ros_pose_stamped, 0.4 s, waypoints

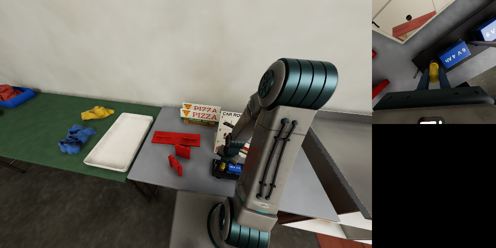R 357 -26 94, -1 0 -100, -56 -83 0, 22. Base. Camera 3 159 782, 68 8 -73, 11 -99 0
pose: {position: {x: 0.3571, y: -0.0264, z: 0.0942}, orientation: {x: 0.955, y: -0.296, z: -0.003, w: 0.001}}
gripper: {position: 0.0223}
base: {forward: 0.0000, left: 0.0000, turn_left: 0.000}

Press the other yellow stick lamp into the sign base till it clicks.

pose: {position: {x: 0.3571, y: -0.0264, z: 0.0941}, orientation: {x: 0.955, y: -0.295, z: -0.003, w: 0.001}}
gripper: {position: 0.0000}
